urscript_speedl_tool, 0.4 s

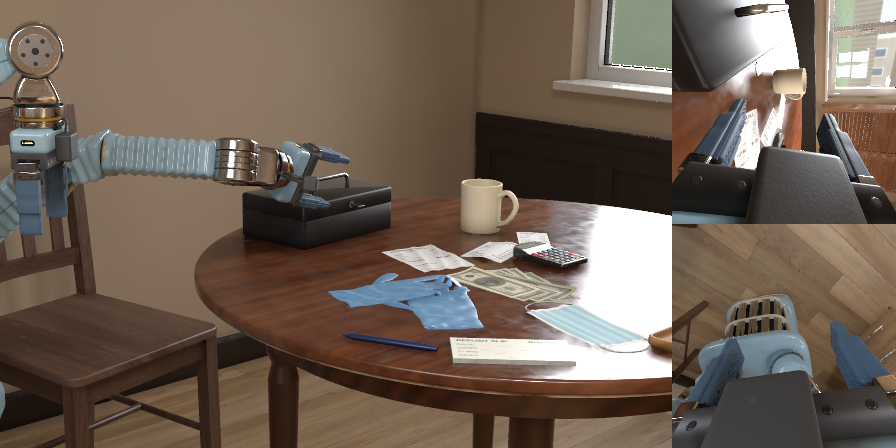R -389 336 1409, 0 100 0, -7 0 -100, 94. L -7 373 1863, 68 26 68, 39 -92 -4, 77. Camera 508, 0 24 97, 100 -1 0

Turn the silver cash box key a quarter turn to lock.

speedl(in_tool([0.000, 0.000, 0.000, 0.00, 0.00, 0.00]), a=5) # right
rq_move(0) # right
speedl(in_tool([0.021, 0.006, 0.109, -0.26, 0.04, -0.55]), a=5) # left
rq_move(45) # left
